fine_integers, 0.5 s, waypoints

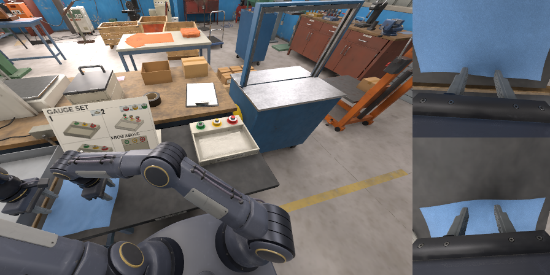R 347 330 831, 0 0 -100, -100 1 0, 47. L 351 554 830, 0 0 -100, -100 2 0, 47. Base. Camera 48 -15 1426, 63 -15 -76, -23 -97 0
34707,32967,83123,22044,-22346,4,4659,35082,55379,83005,22011,-22365,24,4745,0,0,0

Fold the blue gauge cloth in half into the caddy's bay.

34644,32895,81120,22049,-22345,5,4659,35043,55310,80979,22027,-22389,23,4745,3,-6,-1
